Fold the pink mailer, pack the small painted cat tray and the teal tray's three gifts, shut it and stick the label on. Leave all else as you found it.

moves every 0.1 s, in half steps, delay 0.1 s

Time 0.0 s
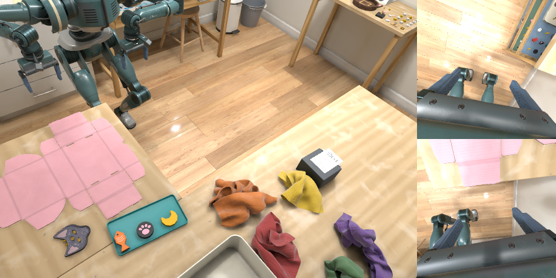C550 R359711483500600500431500428110e290660512 L439720540501600501430501428110e479675602

hold
R500496500 L500494500
R500482500e500482500 L500482500e500482500
R500464500e500464500 L500466500e500466500
R500454500e500454500 L500454500e500456500
R500448500e502452501 L500448500e498452499
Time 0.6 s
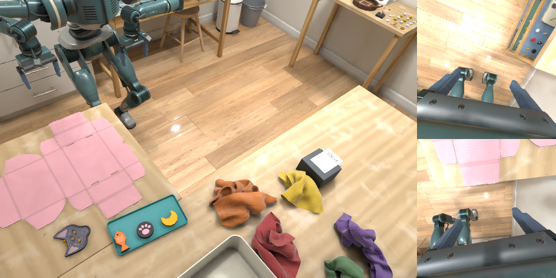C550 R359706483500600500430500428110e290656512 L439714540501600501430501428110e479671602

R500454500e500458500 L500454500e500456500
R500458500e500458500 L500458500e500458500
R500460500e500458500 L500460500e500458500
R500464500e500462500 L500464500e500462500
R500478500e499472497 L499478502e502470501
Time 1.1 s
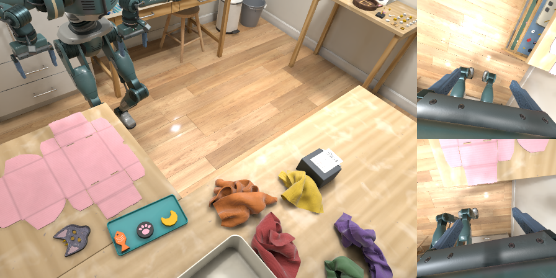C550 R359693483500600500430500428110e290644512 L439701540501600501430501428110e478658602

hold
R500500500
L501500498
hold
hold
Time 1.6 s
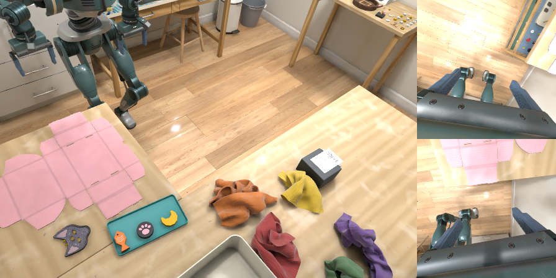C550 R359691483500600501430500428110e290640512 L439700540501600501430501428110e479654602

hold
B501502498
B503504494
B505506491
B507508488
B508510485
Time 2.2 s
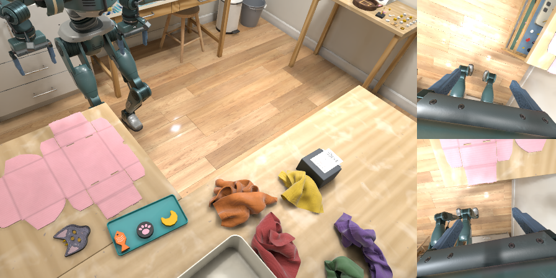C550 R359691484500600500429500429110e290640514 L439700540501600501429501429110e480654601

B510512482
B511514479
B513516476
B515518473
B517519470
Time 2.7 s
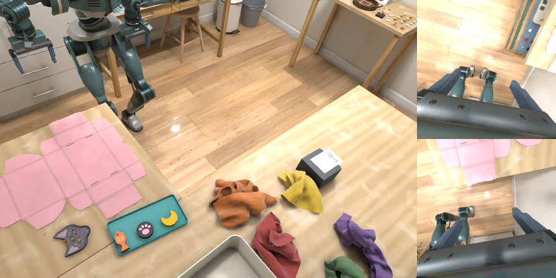C550 R358691486500600500424500435110e292640521 L442700536501600501424501435110e488654594

B518521467
B519523465
B520525462
B522526460
B524527458
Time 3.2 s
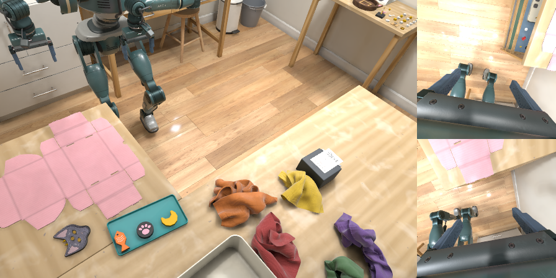C550 R357691489500600500416500445110e295640533 L447700528501600500416501445110e499654579

B525529456
B526530453
B527531451
B528533450
B529534448
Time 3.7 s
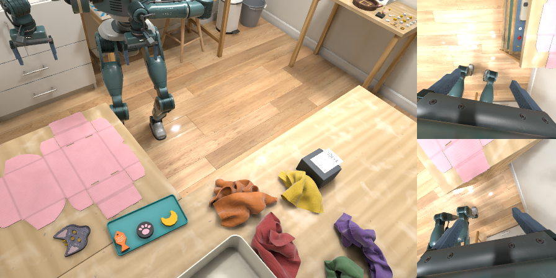C550 R356691494500600500409500459110e303640548 L451700518501600500409501459110e512654558

B530534447
B531535446
B531536444
B532536443
B532537443
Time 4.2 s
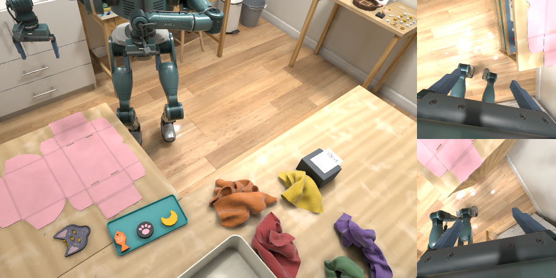C550 R356691501500600500402500481110e316640564 L454700502501600500402501481110e522654530

B533537442
B533537441
B533538441
B533538441
B533538441
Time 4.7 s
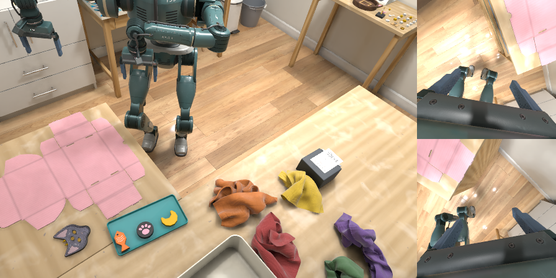C550 R357691507501600500400501503110e332640578 L453700487501600500400501503110e526654499

B533537442
B533537442
B533537442
B532537443
B531536444
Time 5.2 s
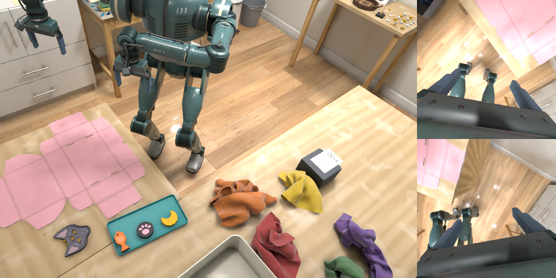C550 R360691513500600500403500526110e352640588 L449700472501600500403501526110e523654467

B531535445
B530534446
B529534448
B528533450
B527532451
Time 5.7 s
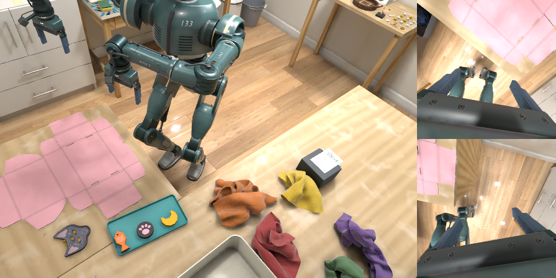C550 R364691518500600500411500546110e372640593 L442700459501600500411501546110e513654439

B526530453
B525529455
B524528457
B523527459
B521525462
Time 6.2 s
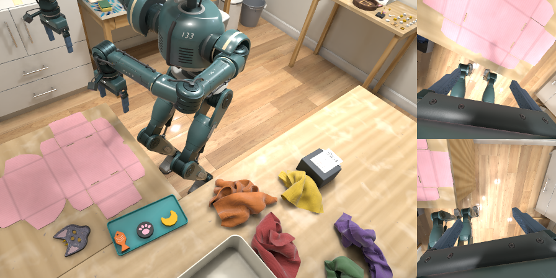C550 R368691522500600500421500561110e389640594 L434700449501600499421501561110e501654417

B520523465
B518521467
B517520469
B515518472
B513516476
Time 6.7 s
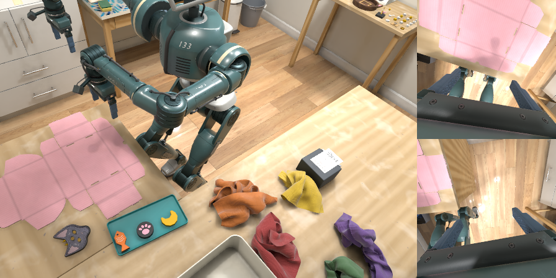C550 R372691524500600500430500571110e402640592 L427700443501600499430501571110e488654402

B511514479
B510513481
B509511484
B507509487
B505506490
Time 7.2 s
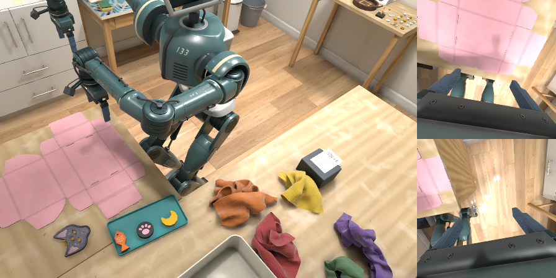C550 R374691525500600500436500576110e410640591 L423700440501600499436501577110e480654394

B503504494
B502502497
hold
hold
hold
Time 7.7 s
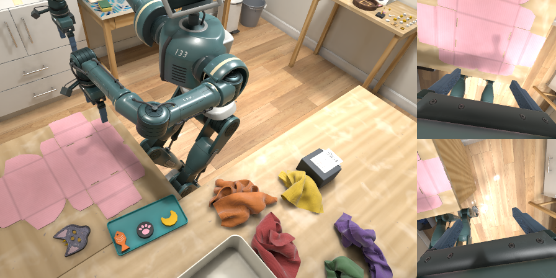C550 R375691525500600500437500578110e412640590 L422700439500600499437501578110e478654392

hold
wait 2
L494500498501502503500
L486502496499506509500
L475502494500508514500
L468500491500512519500
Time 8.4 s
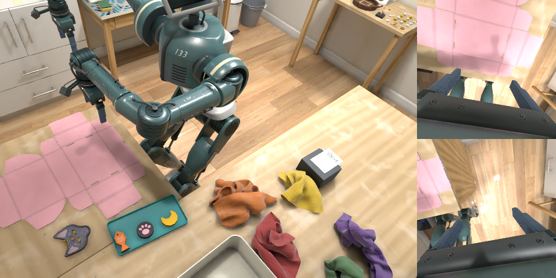C550 R375691525500600500437500578110e412640590 L420700439497600499439499579110e478654392

L457498486498516525500
L449496484497520531500
L441490481493524536500
L435482479489528543500
L431474477484534547500
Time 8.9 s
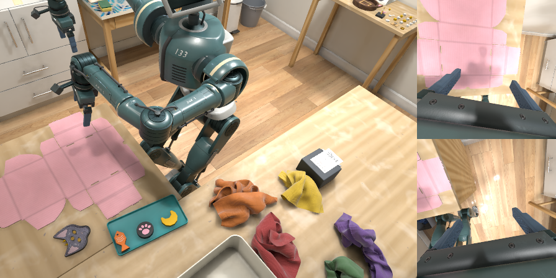C550 R375691525500600500437500578110e412640590 L409699435476597500453488587110e481656389

L429464473479538551500
L429452473474542555500
L433440478466544557500
L441430481457546560500
L451420487448550562500
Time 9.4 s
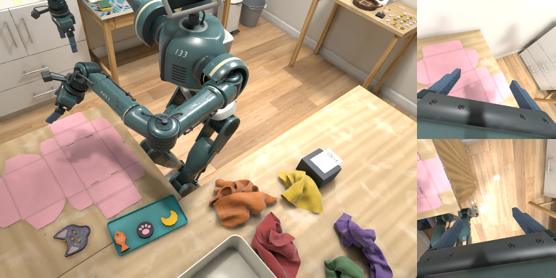C550 R375691525500600500437500578110e412640590 L388687429429571501498497600110e486658384

L463412495440550564500
L478406508431550567500
L497406519422550569500e532514480
L515410531417550570500e532520480
L534420543408548572500e531516482
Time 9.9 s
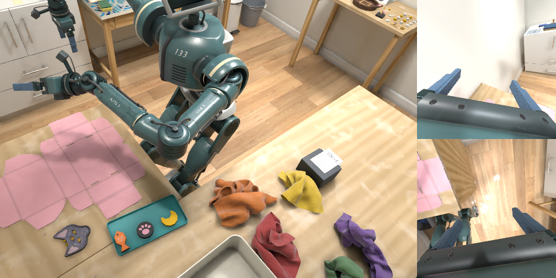C550 R375691525500600500437500578110e412640590 L380663429403521516526563574110e494660379

Re500500500 L552436555403546573500e531514485
L569458563400544574500
L581484566397544574500
L591512566395544575500
L596538557396544573500
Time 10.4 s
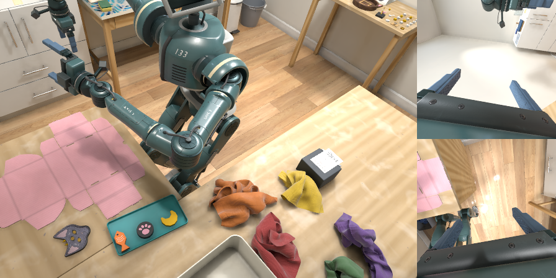C550 R375691525500600500437500578110e412640590 L395649444419489558478597487110e503663374

L598564544398544570500
L598586530400546566500
L592604512402550563500
L586614491407552556500e528512494
L582618469409552549500e533512493
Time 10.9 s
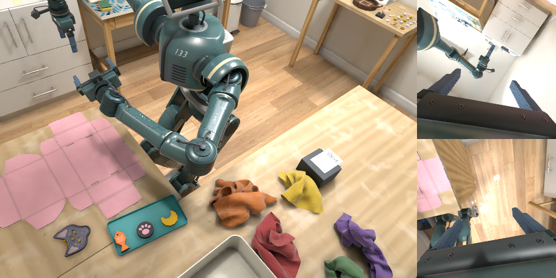C550 R375691525500600500437500578110e412640590 L420665454450513585420529448110e513666371

L576616452412552541500e527508496
L570608436419554533500e527506496
L563600424423552527500e527504496
L558588414428550520500e523504498
L551572409433546512500e521500497
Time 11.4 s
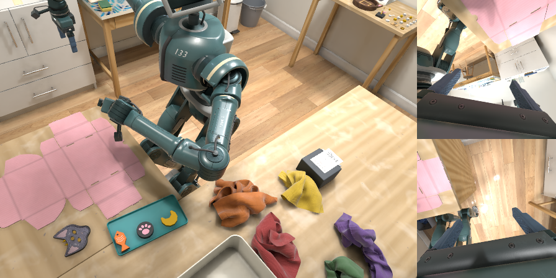C550 R375691525500600500437500578110e412640590 L443699439477570568408462508110e522668369

L547558409439542506500e521498497
L544546409445538500500e514502500
L540534416452534497500e514504500
L536524426458528495500e516500498
L532516435466524494500e512502500
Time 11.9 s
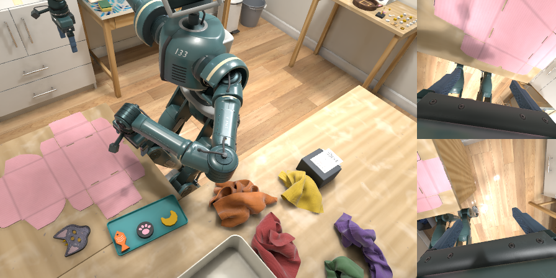C550 R375691525500600500437500578110e412640590 L456714414492596527424476561110e528669368

L526508445471520493500e510502499
L522506455477514495500e506502502
L516504468484510495500
L510502480489506495500
L504500491
